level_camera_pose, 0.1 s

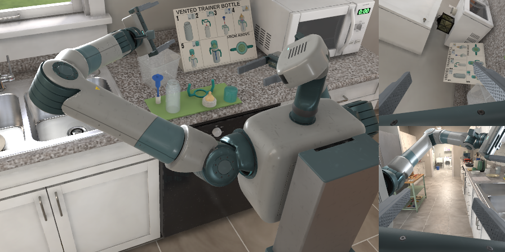R 239 686 1137, -85 7 -52, -50 20 84, 128. L -73 582 1295, 48 11 87, 42 84 -33, 128. Base. Camera 1008, 2 62 78, 100 -3 0
R560672534415507448450520584128 L482645574548511587542584467128 B500500500

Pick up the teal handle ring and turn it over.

L486649577556509582531590470128
